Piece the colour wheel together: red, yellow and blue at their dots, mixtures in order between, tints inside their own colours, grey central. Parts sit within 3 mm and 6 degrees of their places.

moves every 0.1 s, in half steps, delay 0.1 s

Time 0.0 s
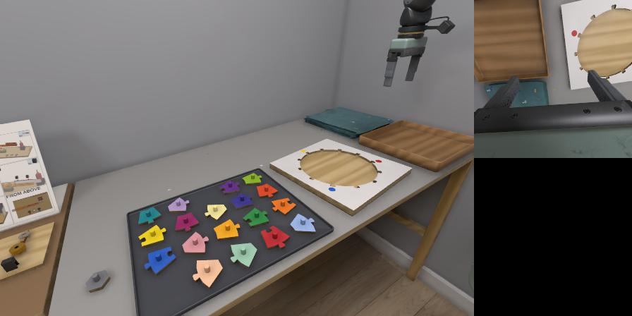C528 R626546442500600500412500452110e641464355

hold
B500503500
B500511500
B500522500
B500533500
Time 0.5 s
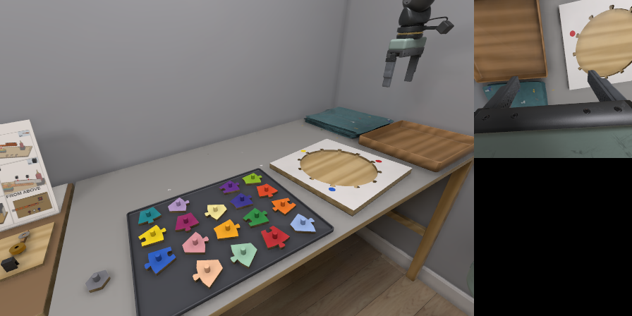C528 R624546440500600500412500452110e640464355

B500543500
B500551500
B500557500
B500562500
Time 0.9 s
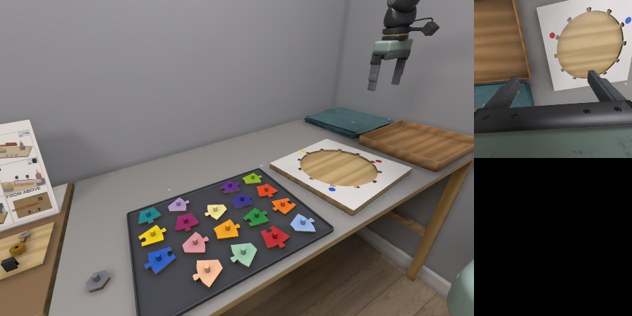C528 R606546431500600500412500452110e624464346

B500565500
B500566500
B500564500
B500561499
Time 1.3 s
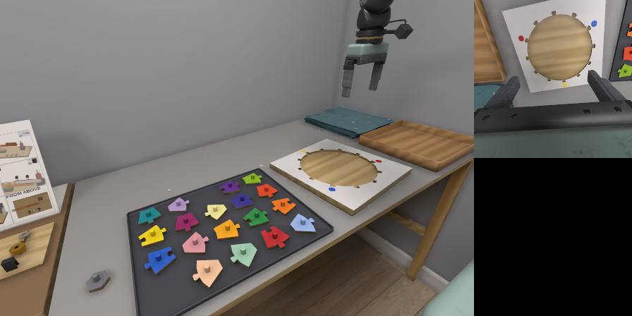C528 R581546417500600500412500452110e599464333

B500557499
B500551500
B500542500
B500533500
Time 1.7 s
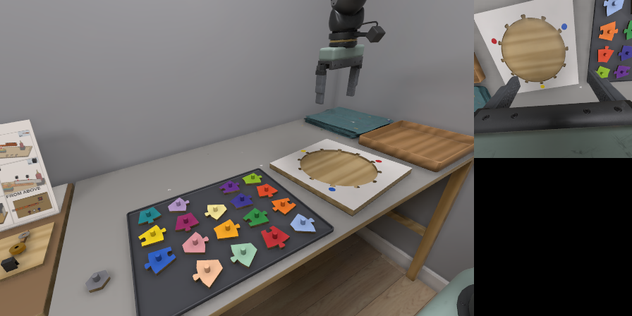C528 R560546406500600500412500452110e577464321

B500523500
B500512500
hold
hold
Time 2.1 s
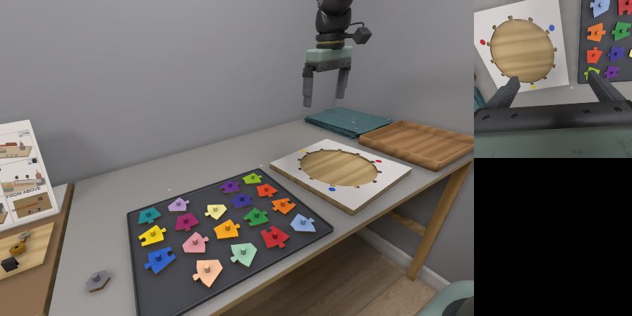C528 R552546402500600500412500452110e567464315

hold
hold
hold
R489512485500500500460
R476526468500500500460
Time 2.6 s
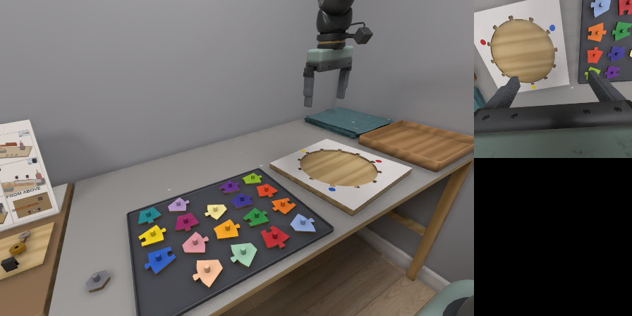C528 R553546402500600500412500453110e567464316

R462538450500502500460
R453550435500504500462
R446556428
R445560425500504500500
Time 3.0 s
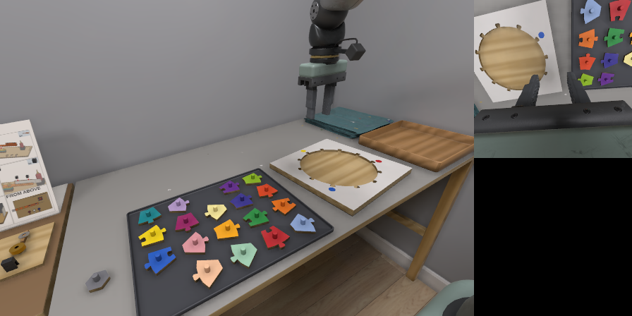C528 R545554392500600500411500454033e566462310

R447562426
R448562426500504500500
R448562428500504500500
R448564428500504500500
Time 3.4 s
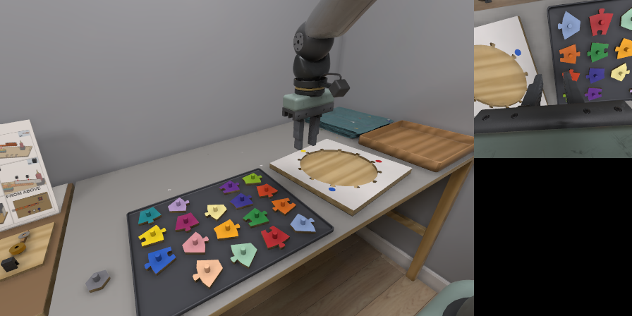C528 R533568375500600500410500456032e563461305

R447566430500504500500
R449568431499504502500
R452570434
R455574436500502500500
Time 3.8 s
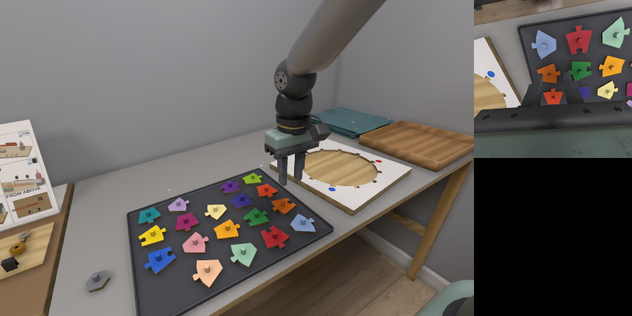C528 R521583360500600501409500459032e558462305

R458574444500502500500
R466568456
R480554474
R492538488
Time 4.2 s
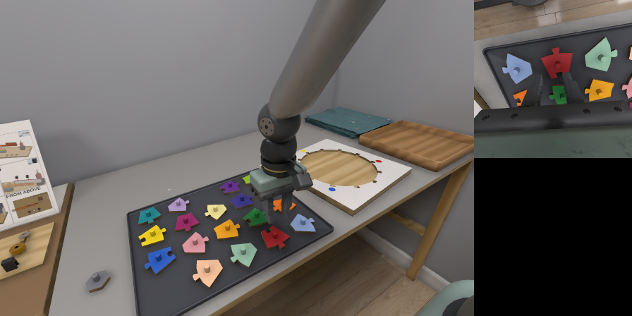C528 R513599348500600500408500460032e549466311

R498518495
hold
R500500500
hold
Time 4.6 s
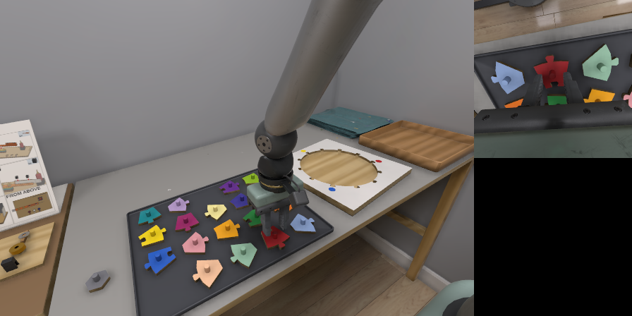C528 R511604346500600500408500460032e546468313

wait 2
R501514503498502499500
R501526503498502499491
R499526502
R500518500
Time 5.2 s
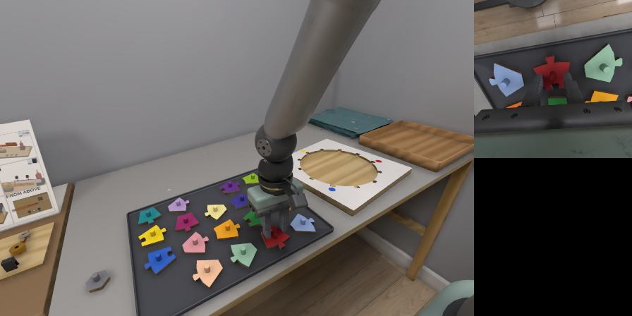C528 R511607346500600499408500461028e544469315

hold
hold
R501500498500500500477
hold
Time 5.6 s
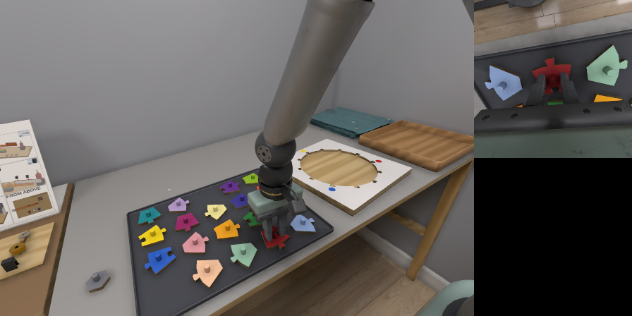C528 R511609346500600500408500461023e543471317

hold
hold
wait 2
R503482503
R510462508500498500500
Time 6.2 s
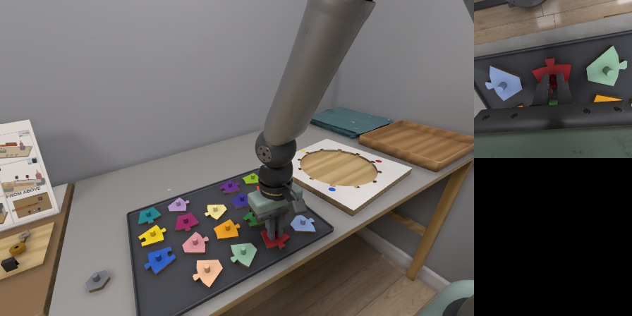C528 R512609346500600499408500461011e543471317

R529446525500494500500
R550444542500488500500
R569460559500480500500
R580480568500476500500
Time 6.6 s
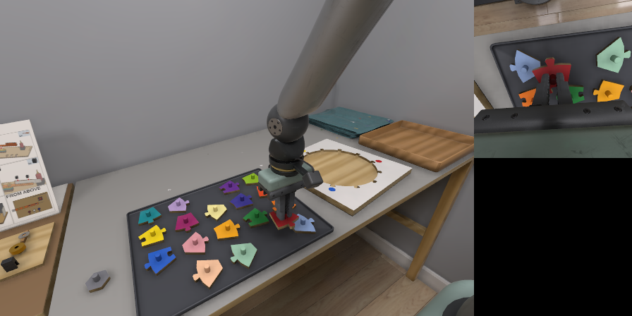C528 R520597353500600500411500455011e552466312

R585492572500472500500
R586498570501468498500
R585500572501466498500
R585500572500464500500
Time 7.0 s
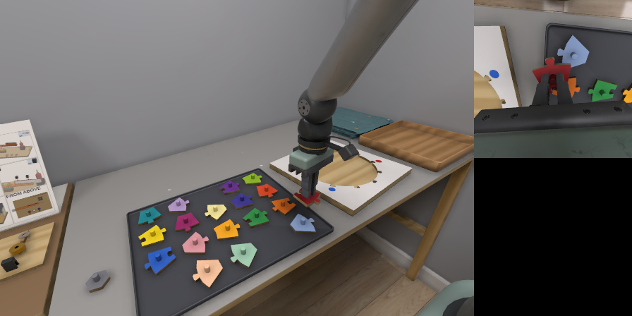C528 R538596369500600500423500436011e561466317

R587500573500462500500
R585500572501462498500
R585500572503462499500
R586500570500462500500
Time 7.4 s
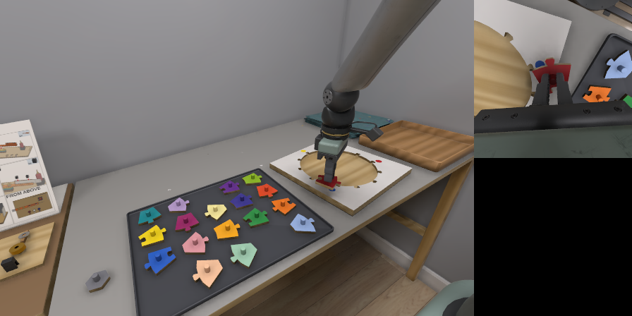C528 R557596384500600499444500417011e571469325

R586500570500462500500
R583500571500462500500
R585500572502464501500
R585502572503466499500
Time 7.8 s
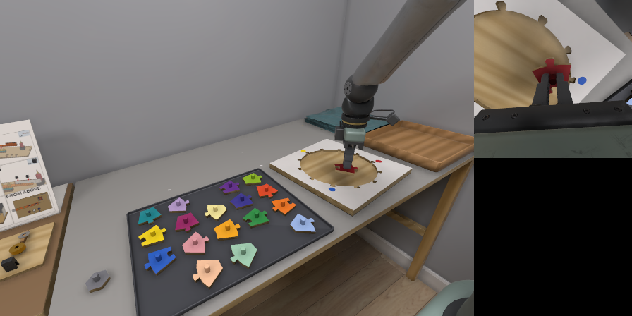C528 R576596400500600499471499404011e582475334

R586502570501470498500
R584506570500474500500
R575516564500478500500
R562526554503484499500
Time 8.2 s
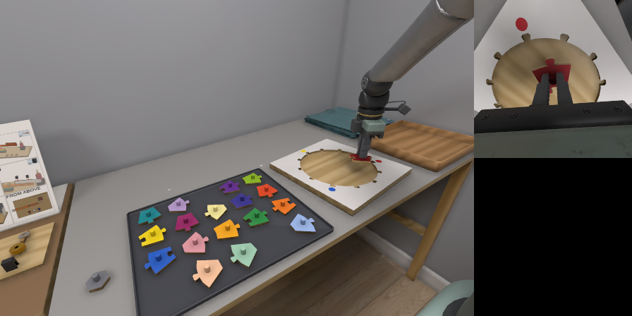C528 R595597415500600499492499400011e593484342

R540530534503492499500
R519530517500496500500
R506518507
hold
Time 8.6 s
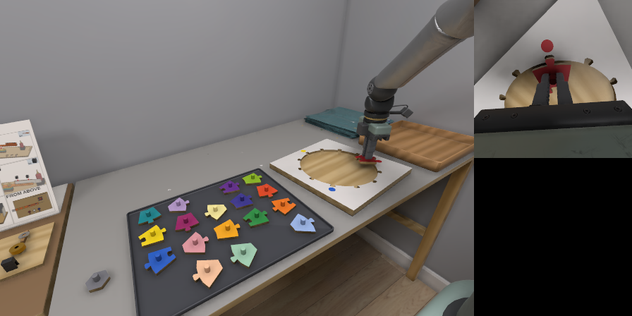C528 R602603422500600499499499400011e599492348

hold
R501504498
R501508498
R500510500
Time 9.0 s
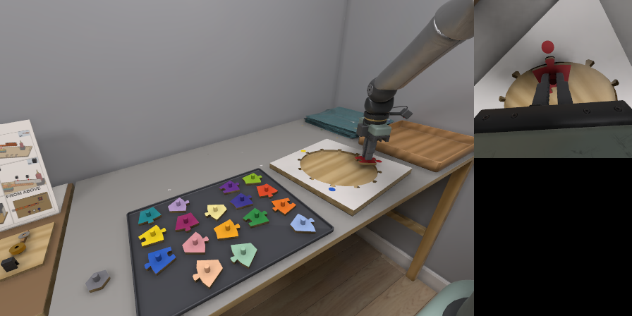C528 R602604422500600500499500400011e599493348

R500512500
R500512500
R500512500
hold
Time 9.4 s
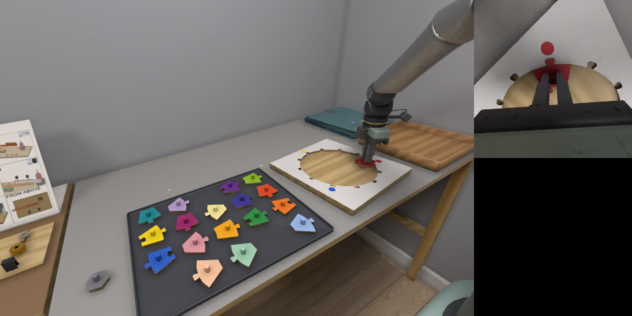C528 R602606422500600500499500400011e599494349

hold
hold
R500500500501500498521
hold
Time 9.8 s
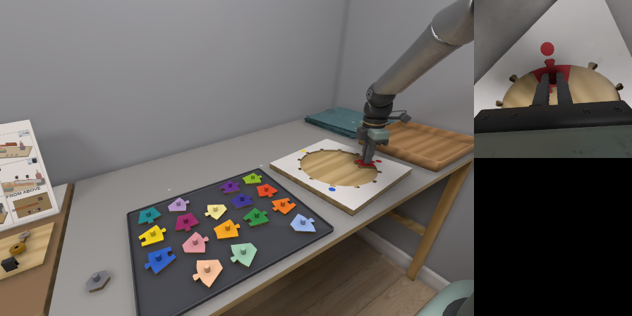C528 R602607422501600500499500400011e599494350

hold
R500500500
R496490498
R493472497
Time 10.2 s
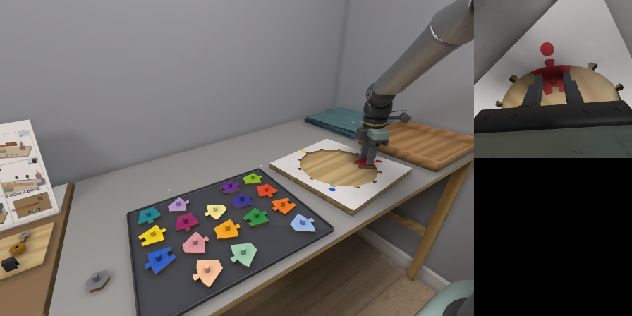C528 R602607422501600500499500400032e599494349

R474458489500504500500
R445452477500508500500
R419460466500512500500
R406478461500514500500
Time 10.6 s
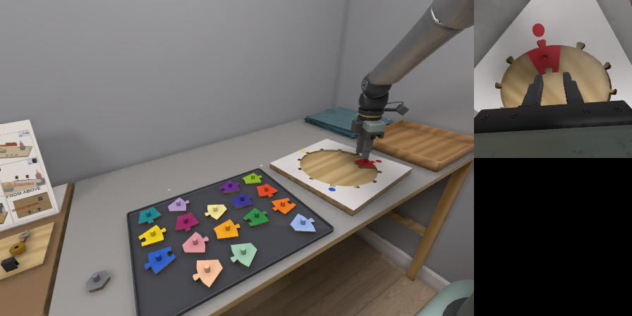C528 R594598418501600500494500400032e595488345

R400492458499518502500
R397498457499520502500
R397500457500520500500
R397500457500522500500
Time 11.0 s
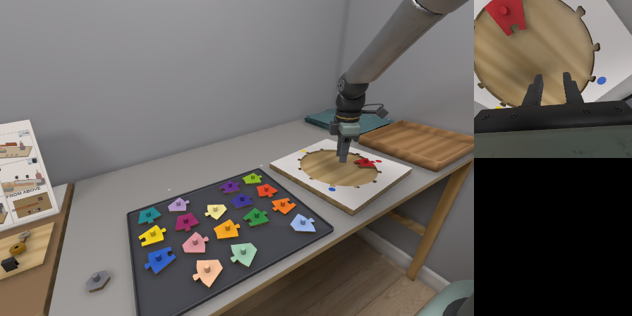C528 R571596409501600500481500402032e584480340

R398500458500524500500
R398500458499524502500
R397500457499526502500
R398500458500528500500
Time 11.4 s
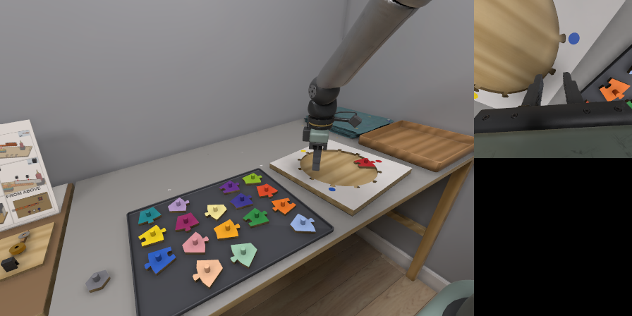C528 R549596400500600500463500407032e571477337

R398500458500528500500
R398500458500528500500
R397500455497528501500
R397500457499528502500
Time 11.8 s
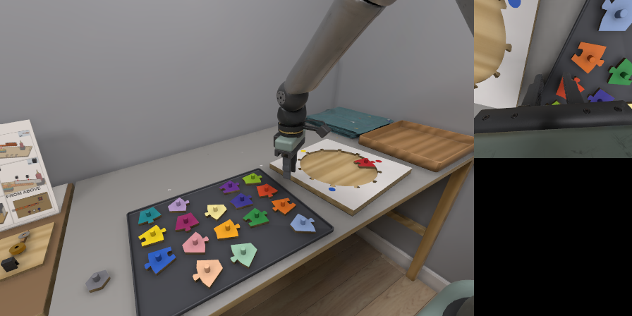C528 R526596391501600500444501417032e559475333

R398502458500528500500
R398500458500528500500
R397500457500528500500
R398500458500526500500
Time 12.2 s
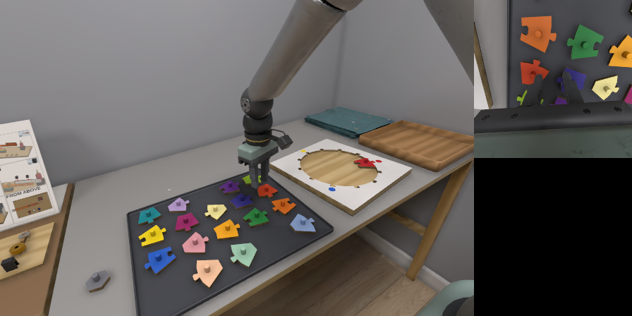C528 R503596381501600500427500431032e546476329

R397500457499526502500
R397500457499526502500
R398500458500526500500e448520485
R398502458500524500500
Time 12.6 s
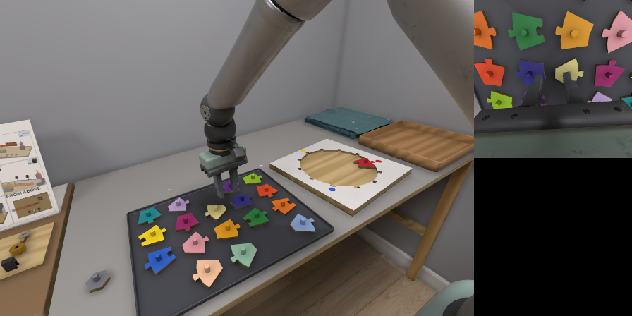C528 R481596372500600500415500447032e534479325

R398500458502522501500
R397500457500522500500
R397502457499520502500
R398504458499518502500
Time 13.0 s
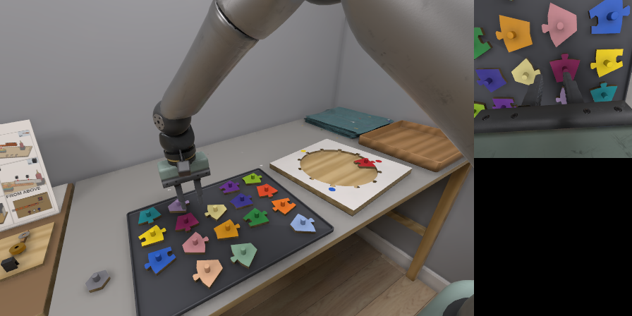C528 R458596362501600500407500463032e521485321

R404510460502516501500
R415524465502512501500
R437532474500508500500
R467532486
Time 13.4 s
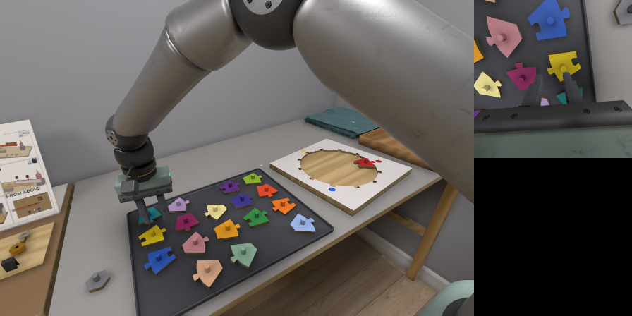C528 R438600354501600500404501473032e508495317

R487524495
R496510498
hold
hold
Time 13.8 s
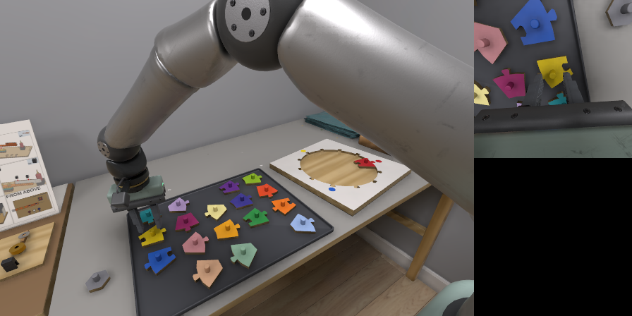C528 R435604353501600500403500474032e504500317

hold
hold
hold
R502500501
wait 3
R499514502
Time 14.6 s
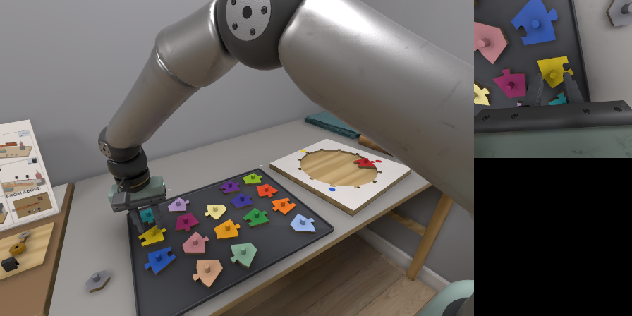C528 R436604353500600500403500474032e505499317

R499526502500502500492
R500526500
R498518499
hold
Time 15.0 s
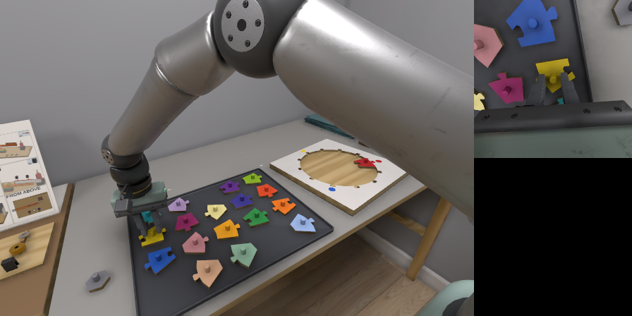C528 R435608353500600500403500475024e503502317

R500504500
R501500498500500500476
R500500500
hold
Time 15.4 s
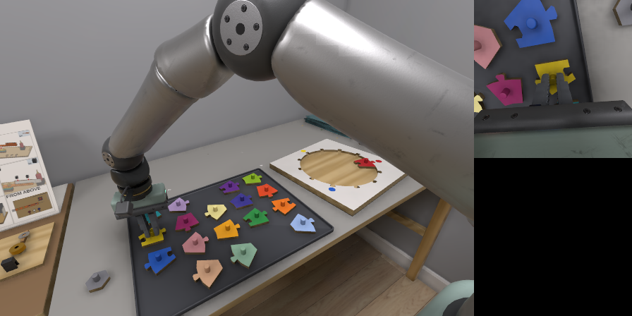C528 R435609353500600500403500475011e503502318

hold
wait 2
R504480502500498500500
R510460506
R532446522500494500500
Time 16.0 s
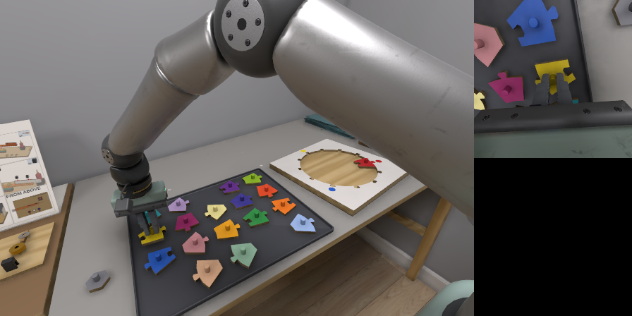C528 R436606354500600500403500474010e503501317

R555444540500488500500
R575458553500482500500
R586480560500476500500
R590494564500474500500
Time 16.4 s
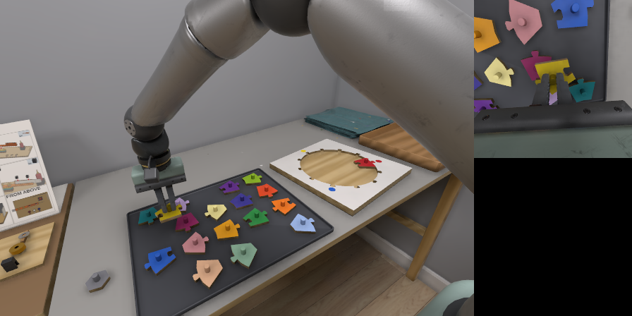C528 R449596363500600500407500464010e513492320

R592498565500472500500
R590500564498468499500
R590500564499466497500
R590500564501464498500
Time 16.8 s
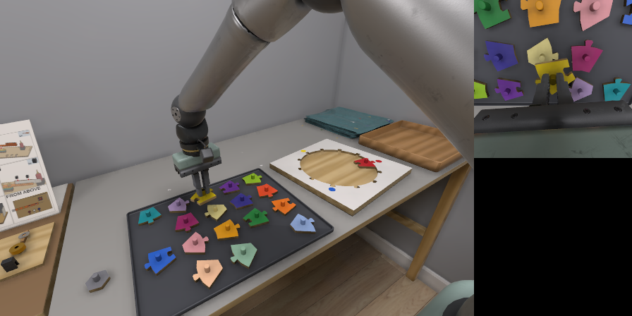C528 R469596377500600500418500443010e525487327

R589498563500464500500
R590500564500462500500
R590500564500460500500
R590500564500460500500
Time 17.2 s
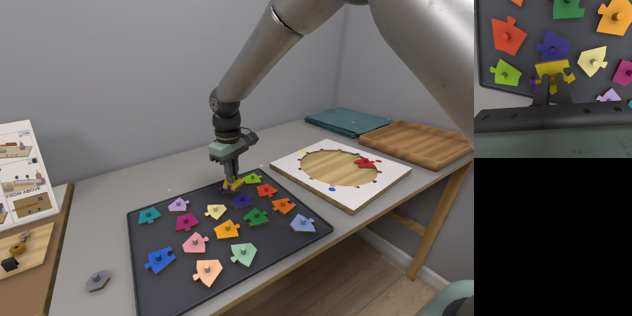C528 R489596391500600500437500422010e537485335

R590500564500460500500
R590500564500462500500
R590500564500462500500
R592500566500462500500
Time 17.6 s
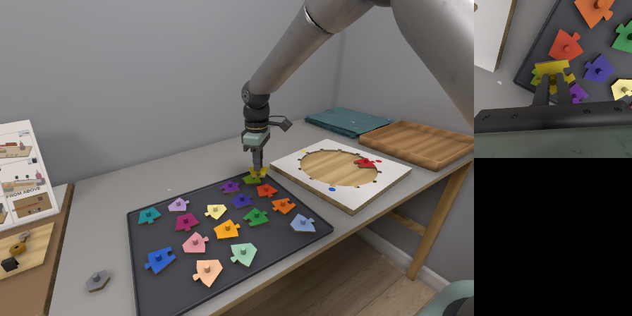C528 R509596405500600500463500407010e549486342

R592500565503462499500
R590500564503462499500
R590500564500464500500
R592500566500468500500
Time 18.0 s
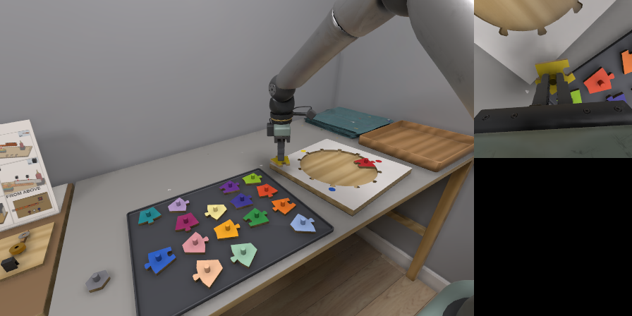C528 R529596419500600501491501400010e561489348

R590502564500470500500
R589502563500472500500
R589506563502474501500
R581516555502480501500
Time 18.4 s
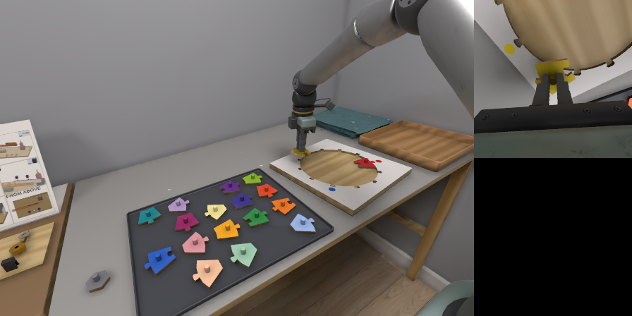C528 R549596433500600500514500401010e573496355

R567526547500484500500
R542532530501490498500
R520530515
R505518504
